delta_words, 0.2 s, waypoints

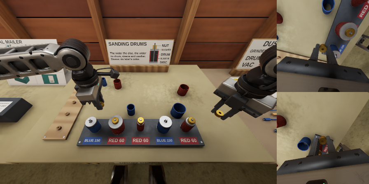R 300 301 175, 1 100 0, 57 0 -82, 24. L -158 314 225, 0 100 0, 9 0 -100, 24. Base. Head 0 47. Camera 1264, 0 73 68, 100 0 0

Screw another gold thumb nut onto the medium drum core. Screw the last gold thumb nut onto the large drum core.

R left 56 up 4 near 4 ccw 18 close 2 L left 15 up 14 near 35 ccw 17 close 3
